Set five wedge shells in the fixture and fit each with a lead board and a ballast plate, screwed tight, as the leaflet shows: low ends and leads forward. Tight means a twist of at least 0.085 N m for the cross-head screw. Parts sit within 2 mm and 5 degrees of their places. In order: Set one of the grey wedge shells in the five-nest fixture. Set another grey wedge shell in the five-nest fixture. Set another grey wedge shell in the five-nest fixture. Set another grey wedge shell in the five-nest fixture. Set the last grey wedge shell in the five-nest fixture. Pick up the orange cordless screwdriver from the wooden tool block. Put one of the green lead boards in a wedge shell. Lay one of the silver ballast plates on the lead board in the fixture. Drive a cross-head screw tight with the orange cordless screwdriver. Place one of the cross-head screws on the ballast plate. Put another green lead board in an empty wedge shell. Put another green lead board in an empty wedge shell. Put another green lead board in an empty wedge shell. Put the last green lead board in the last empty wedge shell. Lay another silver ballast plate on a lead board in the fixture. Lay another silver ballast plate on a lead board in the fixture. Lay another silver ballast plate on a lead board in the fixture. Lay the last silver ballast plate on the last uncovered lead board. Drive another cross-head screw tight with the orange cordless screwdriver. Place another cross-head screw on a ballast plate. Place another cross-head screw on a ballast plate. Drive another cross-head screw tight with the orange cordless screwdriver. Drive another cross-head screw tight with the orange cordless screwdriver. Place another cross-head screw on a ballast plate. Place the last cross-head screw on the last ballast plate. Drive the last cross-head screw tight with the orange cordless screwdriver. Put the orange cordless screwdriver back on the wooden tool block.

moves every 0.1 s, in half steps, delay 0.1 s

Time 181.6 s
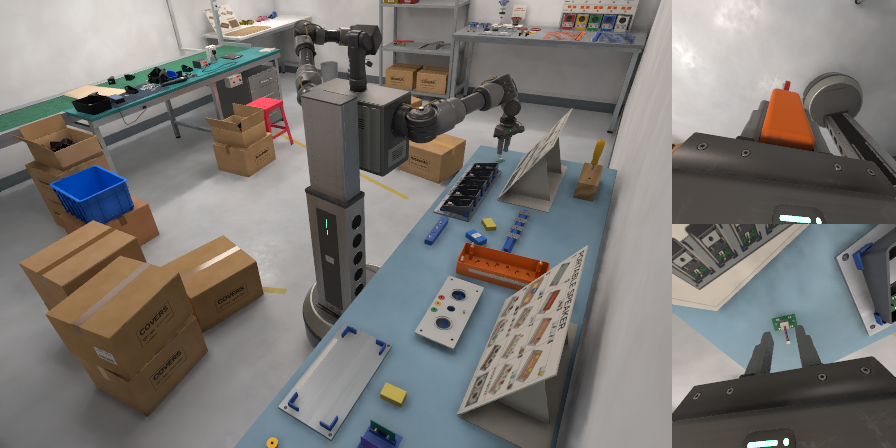C534 R684715697500600500416500445032e651626647 L522668783500600500538500408042e463588766

R500500500500502500500
hold
R499500498
R499502498
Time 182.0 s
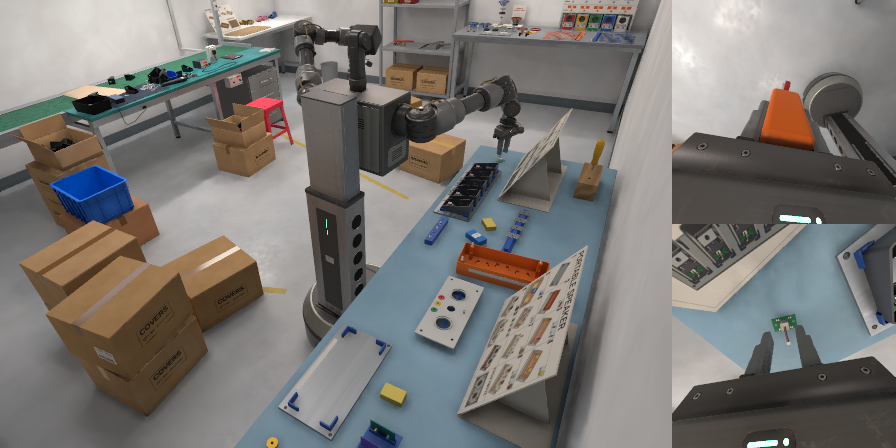C534 R684716697500600500416500446032e651627648 L522668783500600500538500408042e463588766

R499512498
R497524499
R497530499
R500530500
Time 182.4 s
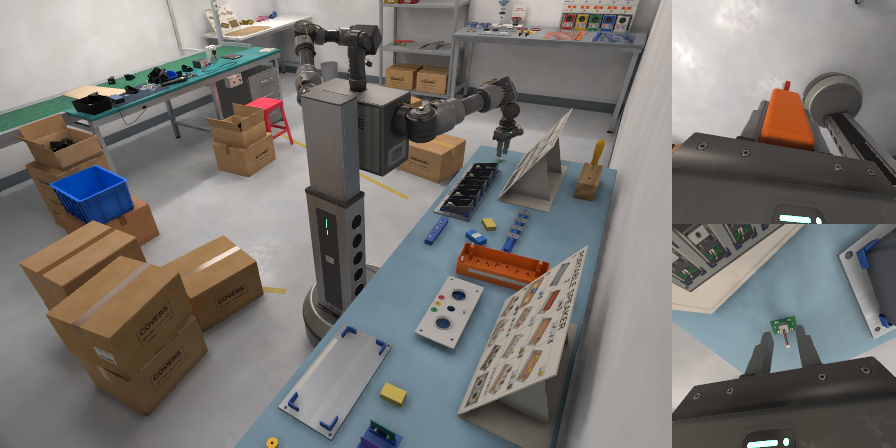C534 R684719697500600500416500446032e652628648 L522668783500600500538500408042e463588766

R502524499
R500518500
R499512498
R500508500
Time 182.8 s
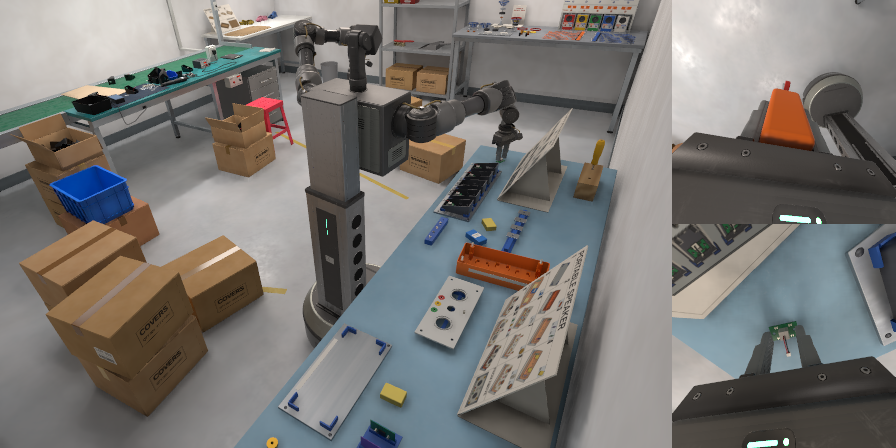C534 R684723697500600500416500446032e651632648 L522668783500600500538500408042e463588766

hold
hold
hold
R499498498499500498468
hold
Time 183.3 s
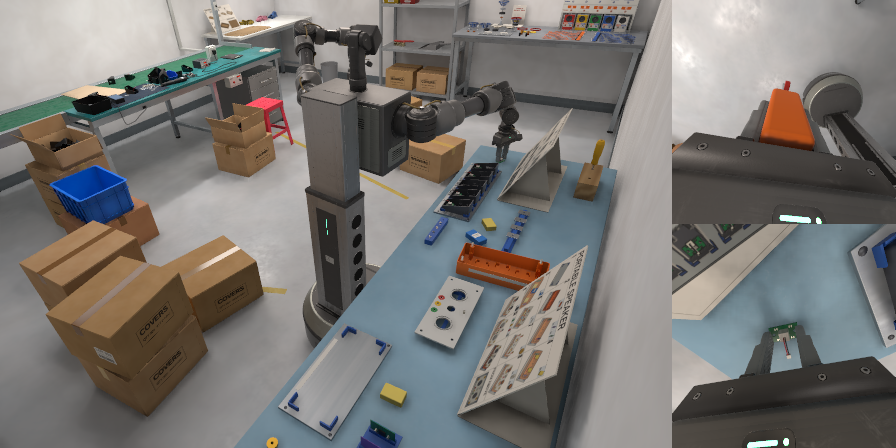C534 R684724697500600500416500446032e651632649 L522668783500600500538500408042e463588766

hold
R500500500
hold
hold
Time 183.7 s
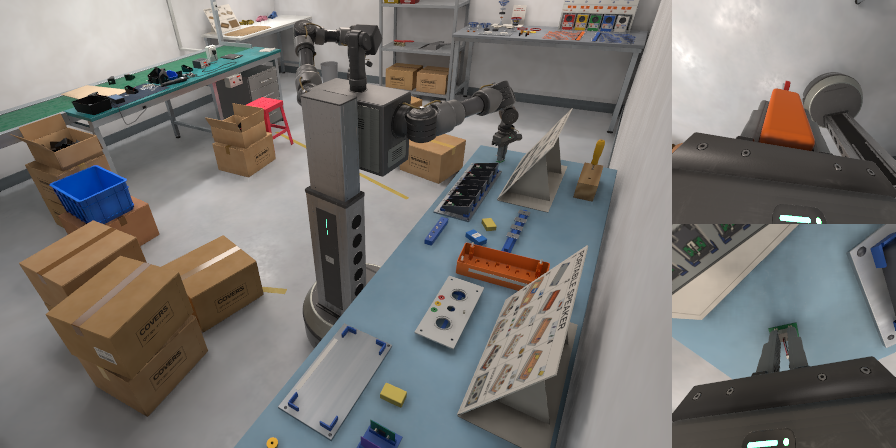C534 R684724697501600499416500446012e651632649 L522668783500600500538500408042e463588766

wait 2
R500478500 L513498480
R499454498 L528498458
R499420498 L547496432
R493406497501498502500 L558496416
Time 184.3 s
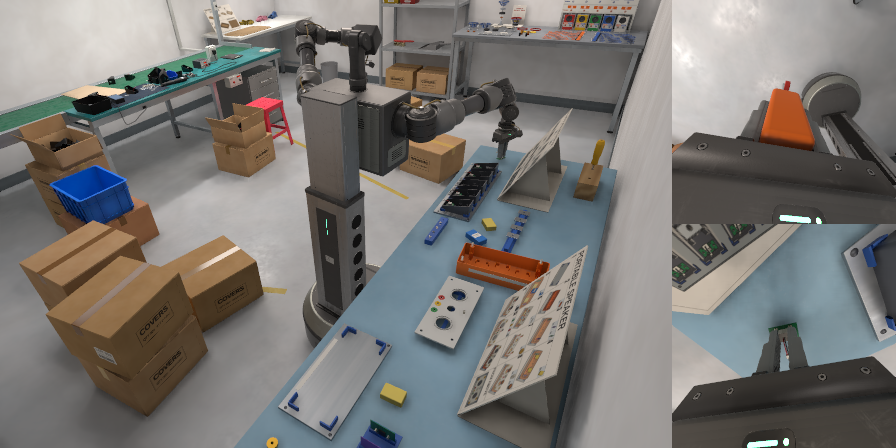C534 R684719697501600499416500446012e651630648 L525668778500600500538500408042e465588765

R467406497501484502500e504424473 L568496402e562480489
R434430497501468502500e506428465 L570498401e570480487
R404460497500452500500 L571496398e576480482
R389484497500444500500 L571496398e580484480
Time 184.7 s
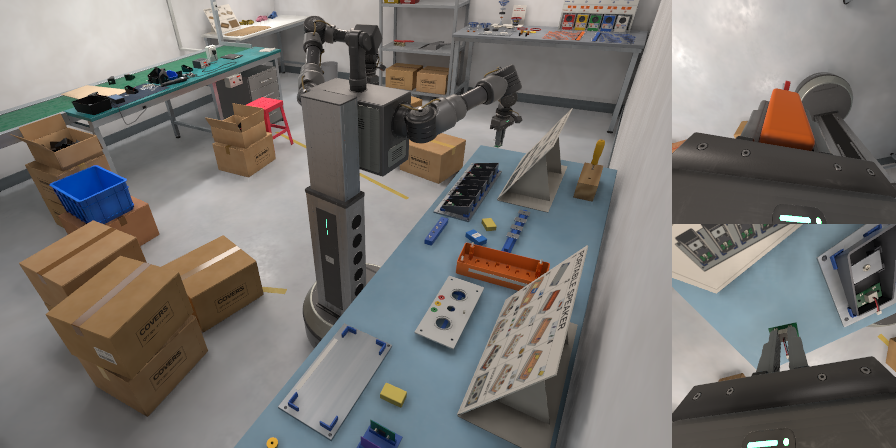C534 R676703697501600501424501435012e652616643 L538668760500600501538501408042e476585764

R382498497498442501500 L570496401e584484475
R379500499499440503500 L573498399e589486472
R377500497499440503500 L572498400e592488466
R379500496501440502500 L571498398e591490461
